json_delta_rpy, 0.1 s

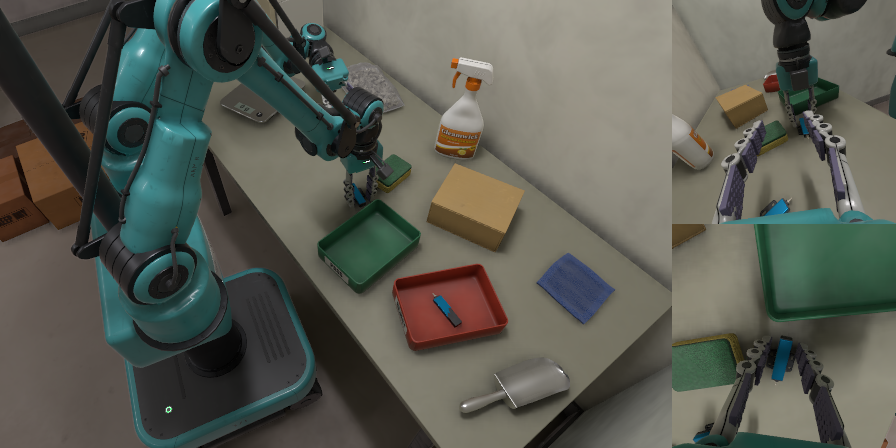R 478 -23 773, 0 -4 -100, -100 0 0, 38. L 519 123 883, -1 -96 -26, -100 0 0, 58. Camera 160 -622 1583, 23 54 -81, 92 -40 -1

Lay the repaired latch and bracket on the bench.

{"right": {"position": {"x": 0.2, "y": 0.1, "z": 3.0}}}
